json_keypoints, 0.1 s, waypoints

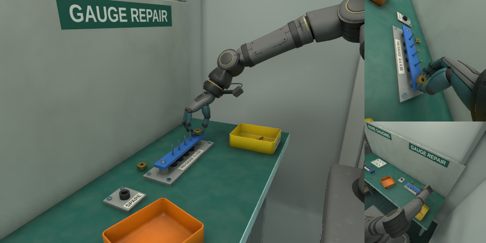R 526 -76 852, -1 0 -100, 74 67 -1, 17, tips 11 24 104, 20 55 105, 5 54 105. Base. Camera 199 552 1142, 48 -80 -35, -86 -51 -3
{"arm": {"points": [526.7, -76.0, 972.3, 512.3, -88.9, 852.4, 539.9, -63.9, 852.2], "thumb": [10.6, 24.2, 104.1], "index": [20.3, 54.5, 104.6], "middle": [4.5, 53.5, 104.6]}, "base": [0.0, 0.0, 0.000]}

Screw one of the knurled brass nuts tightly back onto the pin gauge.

{"arm": {"points": [525.4, -74.8, 971.7, 512.6, -74.0, 851.8, 536.7, -76.1, 851.6], "thumb": [15.2, 31.1, 102.6], "index": [19.5, 52.9, 104.6], "middle": [5.0, 50.6, 103.7]}, "base": [0.1, -0.3, 0.000]}
